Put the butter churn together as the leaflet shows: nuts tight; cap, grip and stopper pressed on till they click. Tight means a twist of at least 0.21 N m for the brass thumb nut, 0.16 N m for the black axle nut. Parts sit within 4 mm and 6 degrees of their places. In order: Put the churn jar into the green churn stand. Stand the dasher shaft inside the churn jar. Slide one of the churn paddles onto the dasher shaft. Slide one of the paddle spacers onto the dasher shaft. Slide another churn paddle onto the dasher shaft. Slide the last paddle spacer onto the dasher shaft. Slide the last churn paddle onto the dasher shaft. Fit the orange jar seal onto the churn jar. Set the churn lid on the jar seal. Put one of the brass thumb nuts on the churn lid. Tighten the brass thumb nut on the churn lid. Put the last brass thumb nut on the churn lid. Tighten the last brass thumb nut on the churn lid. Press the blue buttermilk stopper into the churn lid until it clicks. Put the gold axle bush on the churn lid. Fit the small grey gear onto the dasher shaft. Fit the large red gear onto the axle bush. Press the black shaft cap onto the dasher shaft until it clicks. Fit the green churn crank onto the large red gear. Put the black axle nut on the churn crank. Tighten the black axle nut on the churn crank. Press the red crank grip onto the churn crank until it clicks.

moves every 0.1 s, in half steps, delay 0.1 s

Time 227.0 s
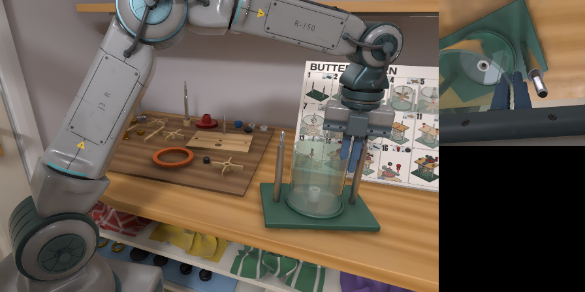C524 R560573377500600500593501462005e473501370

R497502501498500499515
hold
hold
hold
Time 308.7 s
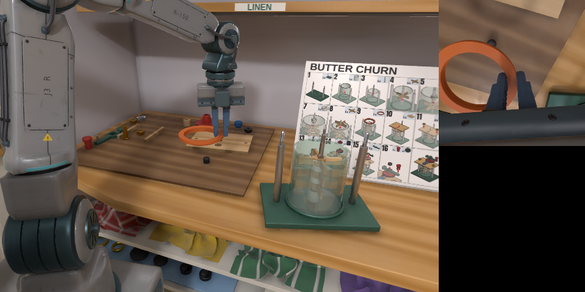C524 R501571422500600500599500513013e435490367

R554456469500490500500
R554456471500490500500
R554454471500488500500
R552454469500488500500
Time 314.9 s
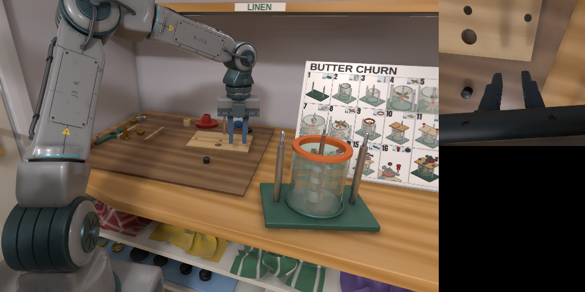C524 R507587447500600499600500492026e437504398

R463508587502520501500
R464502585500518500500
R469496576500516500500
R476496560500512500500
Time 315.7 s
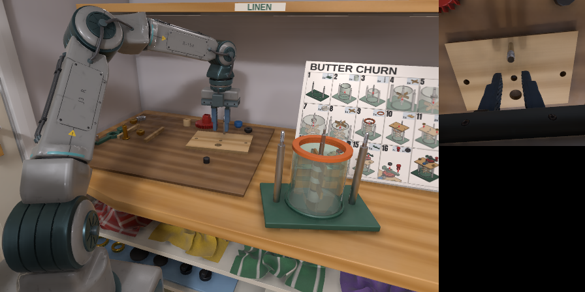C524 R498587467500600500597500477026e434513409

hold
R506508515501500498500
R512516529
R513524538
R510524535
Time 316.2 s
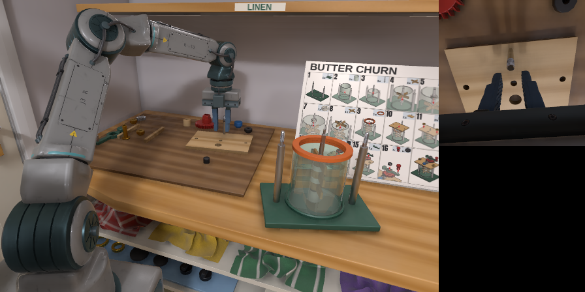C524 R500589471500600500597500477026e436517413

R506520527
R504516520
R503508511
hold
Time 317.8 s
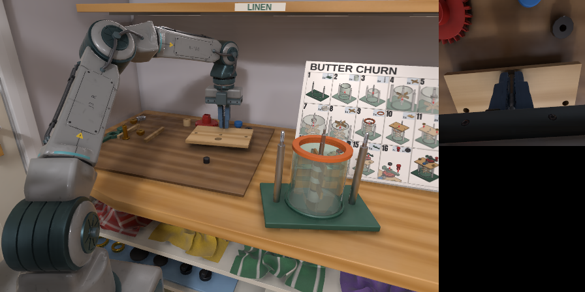C524 R501587476500600500597500477008e438520415

hold
R500498500
R497498495
R485496476
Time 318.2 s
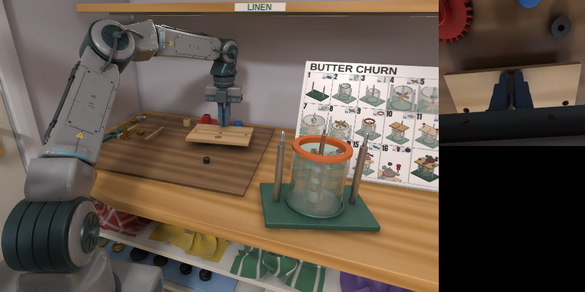C524 R501587476500600500597500477008e438519415

R467492453498498499500
R450484429498496499500
R442482414497496501500e444436427
R441478403499496502500e448434414
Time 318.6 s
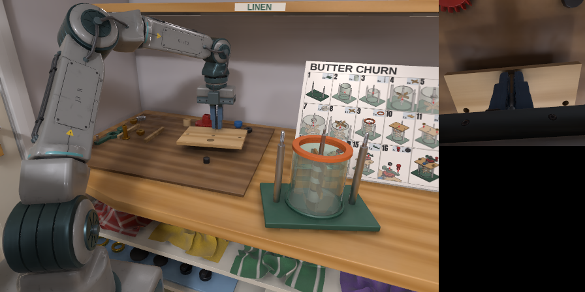C524 R492584463501600500598499479008e429509404

R444474402499496502500e458436404
R453464400497496501500
R463454400497496501500
R485444405497496501500
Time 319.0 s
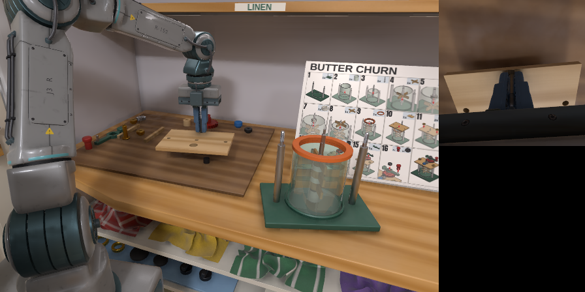C524 R482578443500600500598500482008e423496382

R506434411497496501500
R534426427497496501500
R559422441
R578424456498498499500e517498499
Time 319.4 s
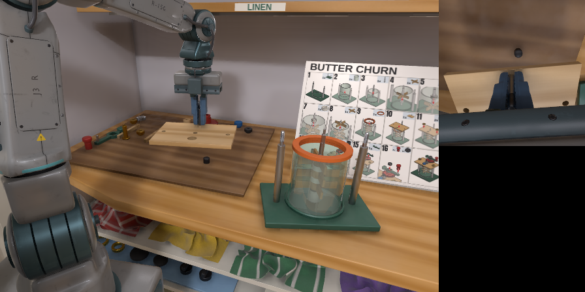C524 R490562426500600500599500485008e429489364

R587430465498496499500e508508534
R593436474e513516557
R599442475498496499500e526520568
R601450474498496499500e541524568
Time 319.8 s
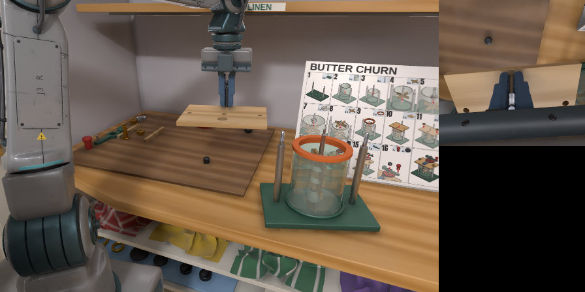C524 R509549421500600499599500488008e433492373

R602456472500496500500e555528562
R604464467500496500500e567530551
R604472460e575530539
R599484448500496500500e578528526
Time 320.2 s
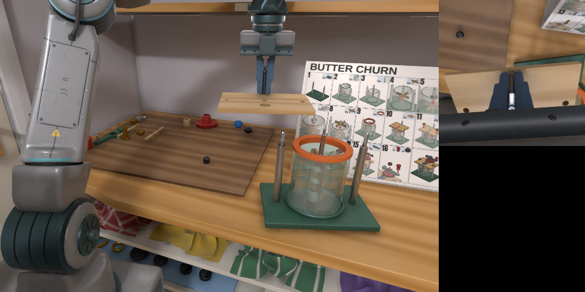C524 R531542414499600500600500491008e447498385

R594496438500496500500e573526514
R582510430499496497500e563520502
R565520429499496497500e548514495
R545520441
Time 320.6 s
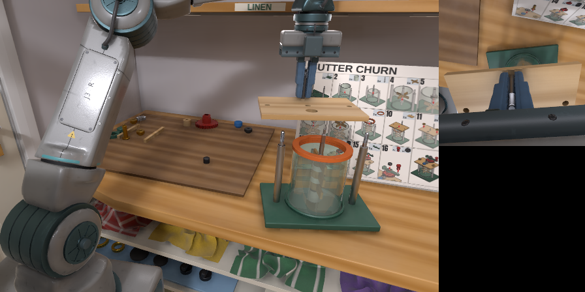C524 R545544401500600500600500494008e460502386

R529518455
R514512477
hold
R498498499
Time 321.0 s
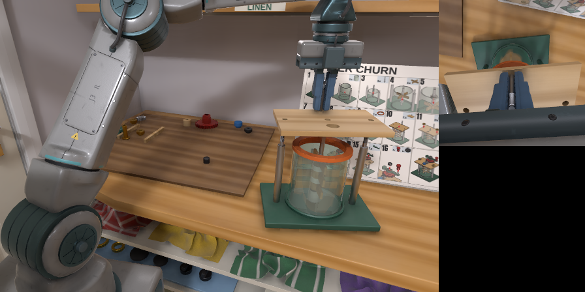C524 R549547395500600500600500494008e463503385

hold
R498500499
R498510499499498502500
R498518499
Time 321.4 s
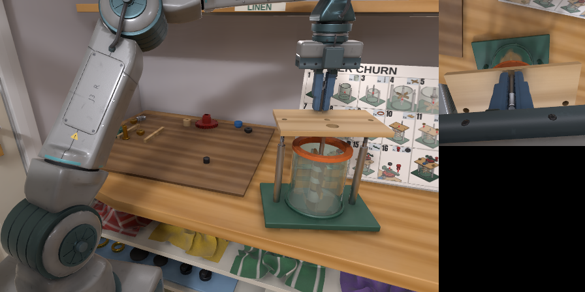C524 R549548395500600500600500494008e463503385

R498522499
R497520501
R497520501
R500518500
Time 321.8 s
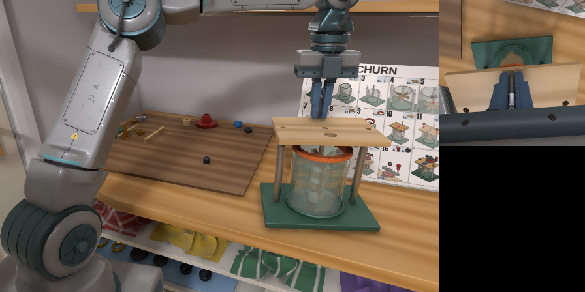C524 R549552396500600500600500495008e462502385

hold
R500502500
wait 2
R500508500502500501500
R500518500
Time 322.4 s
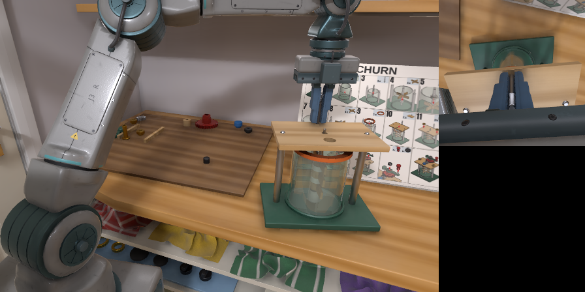C524 R549554396500600500600500495008e462503385

R500522500
R500518500
hold
hold
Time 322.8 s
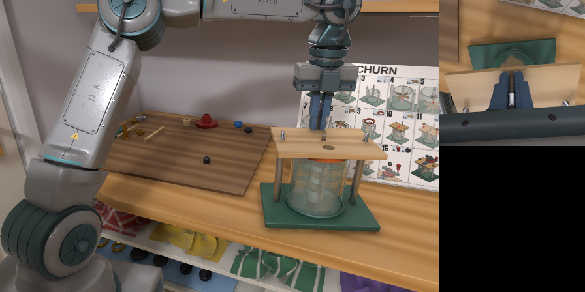C524 R549558396500600501600500495008e462503385

R500502500
hold
R500502500500500500514
R500502500502500501512
hold
R500504500500500500500
hold
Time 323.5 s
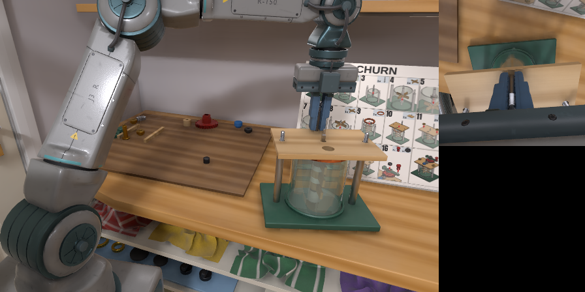C524 R549558396500600501600500495008e462503385

hold
R500502500
hold
R500494500
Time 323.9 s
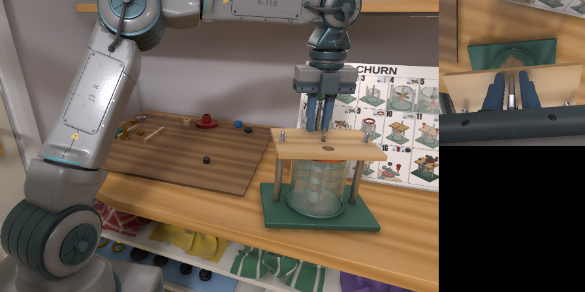C524 R549559396500600501600501495020e462503385

R500472500
R500444500
R498420499e508500494
R497412501500500500520
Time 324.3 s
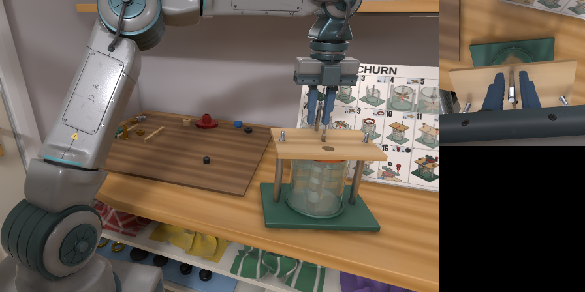C524 R549551396500600501600500495020e462502384

R483414507
R466424514500498500500
R439446526500496500500
R421474535500494500500
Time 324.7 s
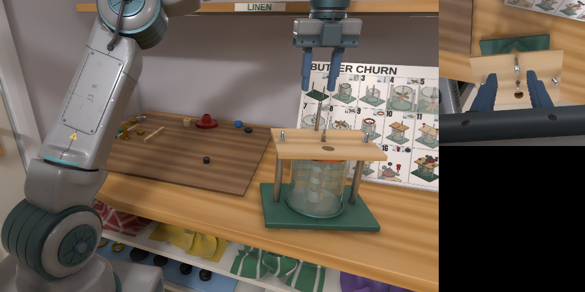C524 R544534397500600501600500495040e459500381

R414500539e421468478
R414518537499496502500e425472473
R420532539499494502500e432474465
R422542540500494500500e443476456
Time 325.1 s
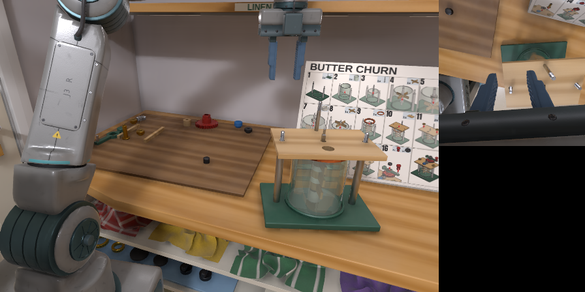C524 R525536407500600501600500500040e444493376

R424548538500496500500e452480453
R426552539500496500500
R430554540500494500500
R432556541499494502500
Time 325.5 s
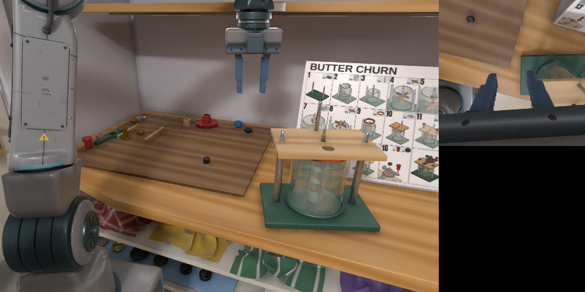C524 R511545413500600500600500502040e436490366

R433556543499494502500
R433556543
R433556545502496501500
R434554546502496501500
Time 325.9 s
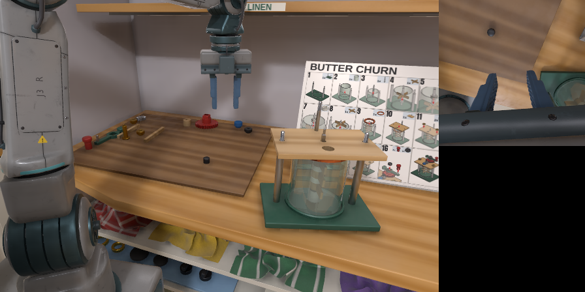C524 R497557422500600500600500506040e433489362

R433552550500494500500
R433550550500494500500
R432548553500494500500e474506529
R434546554500496500500e469508536
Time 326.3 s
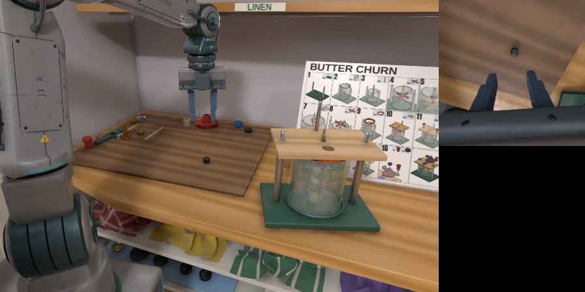C524 R483567432500600500600500509040e430490365

R433542558500496500500e470512539
R433540558502494501500e470514539
R432534560502494501500
R429532561500496500500
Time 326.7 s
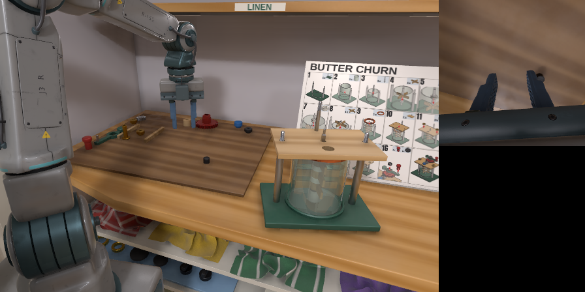C524 R467577445500600500599500514040e423492374

R431526564500496500500
R432524566500494500500
R432520566
R430518566500496500500
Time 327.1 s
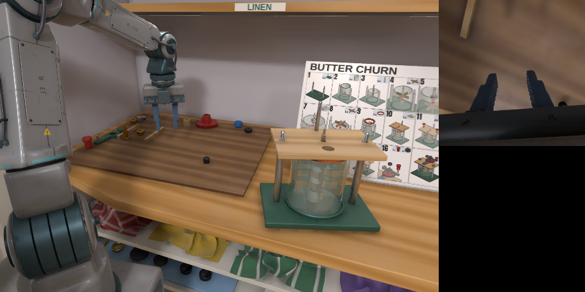C524 R455582457500600500599500517040e417497383

R430514567502494501500
R431514570502494501500e465532548
R433514569500496500500e465536548
R435512565500496500500e469536544
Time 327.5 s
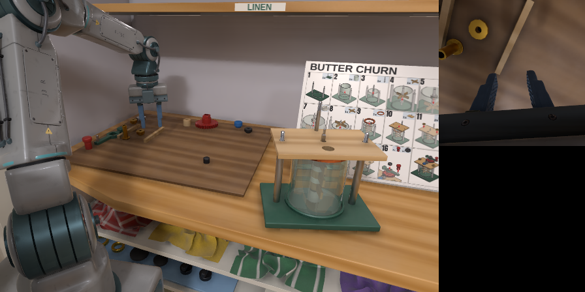C524 R440585471500600500598500520040e410504393

R447510552
R462508540502496501500
R481506521
R493502508
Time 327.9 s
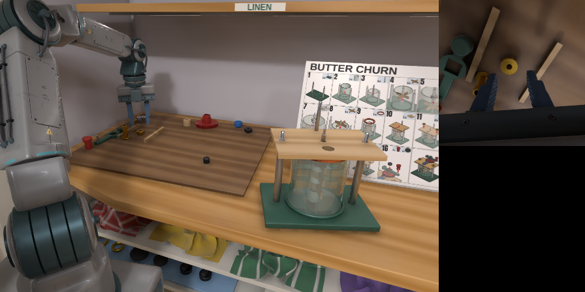C524 R430587481500600500597500522040e406508399

hold
hold
R501520496
R504538495500502500500
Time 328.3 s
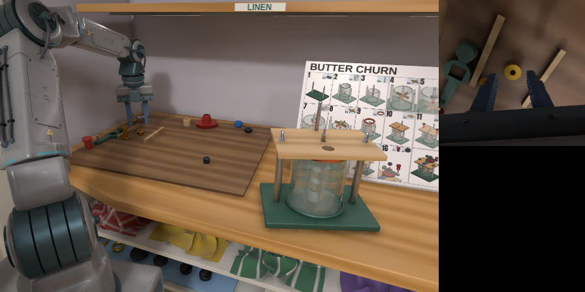C524 R430587481500600500597500522040e406509399

R503544497
R502532501
R500516500
hold
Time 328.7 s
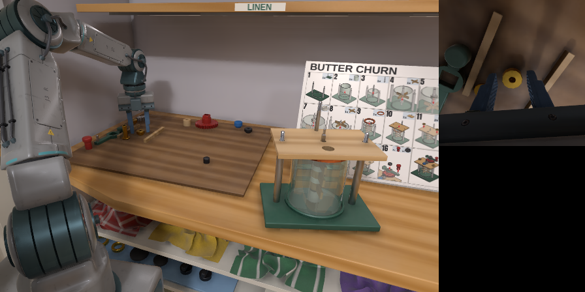C524 R430595481500600500598500522040e406510401

hold
R500500500500500500460
hold
hold
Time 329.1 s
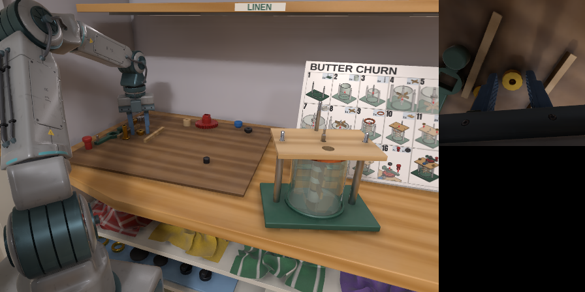C524 R430595481500600500598500522027e406510401

hold
R500498500
R500484500
R500472500
R501466498
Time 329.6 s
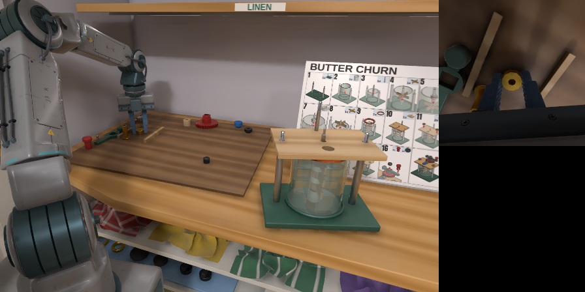C524 R430592481500600500598500522026e406509400

R501472498
R502482501
hold
R500500500
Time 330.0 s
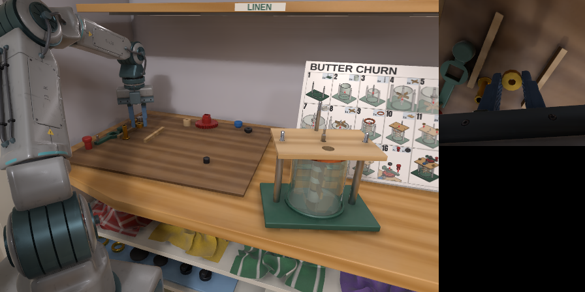C524 R430589481500600500598500522026e407508399

hold
R503500497
R521492482500494500500
R542486463500488500500e514478475
R565480443500484500500
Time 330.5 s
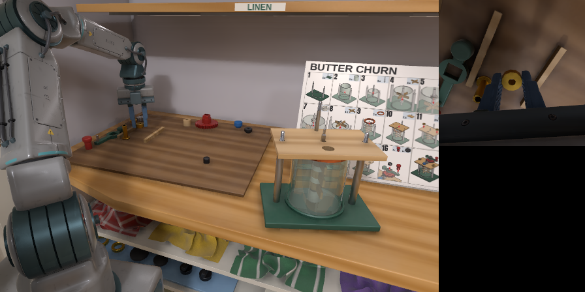C524 R434588477500600500597500526026e408506396

R577482431500480500500
R586482425498478499500
R588482424498478499500
R588482426498478499500
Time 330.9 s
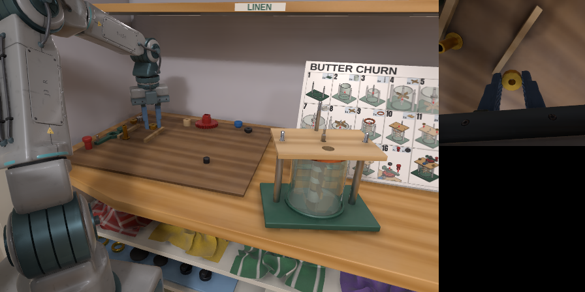C524 R449584465500600500593500538026e417498386

R588482424500478500500
R588480426500478500500e536478455
R585476427498478499500
R583474426498478499500
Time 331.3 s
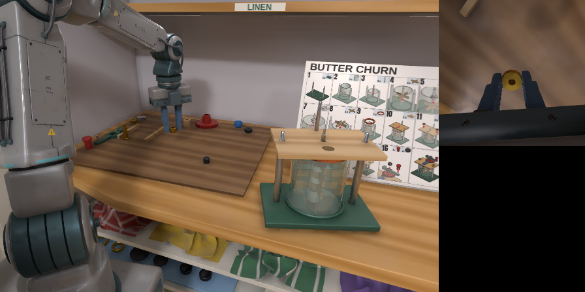C524 R467580449500600500585500552026e425493376

R586470425498478499500
R583468426500478500500
R581466427500478500500
R579464425498478499500
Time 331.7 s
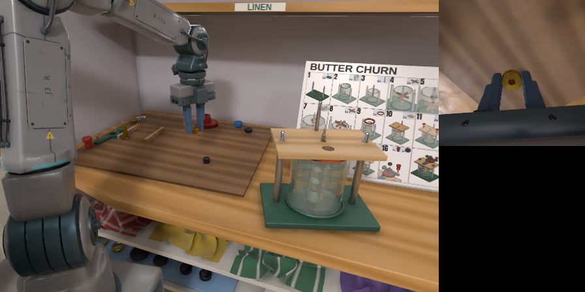C524 R486573432500600500575500567026e432490367

R580460423498478499500
R575458424500478500500
R574458421500478500500
R570458420500480500500
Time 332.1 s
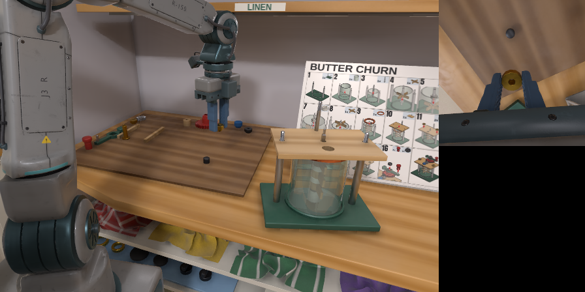C524 R500566419500600500564500576026e437489360

R567456419498480499500
R563456416498478499500
R562458413500478500500
R558462414500478500500
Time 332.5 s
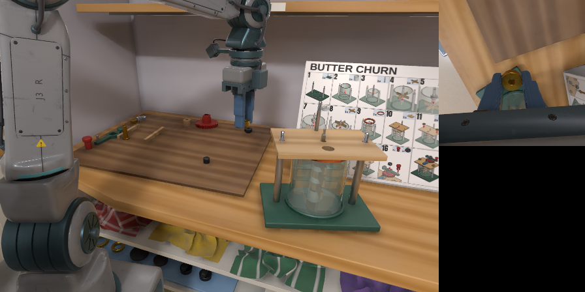C524 R514557402500600500552500585026e439488356

R550468418500480500500
R539476433498484499500
R526484452498490499500
R513492475
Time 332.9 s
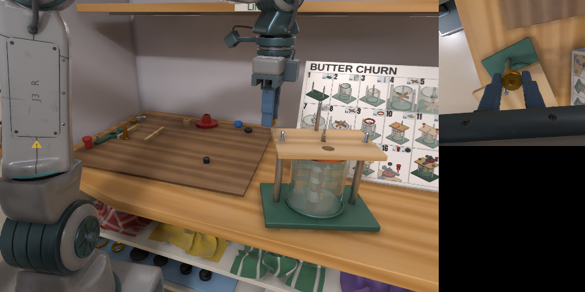C524 R524551385500600500540500592026e441489356

R505496491500498500500
hold
R499500502
R500502500
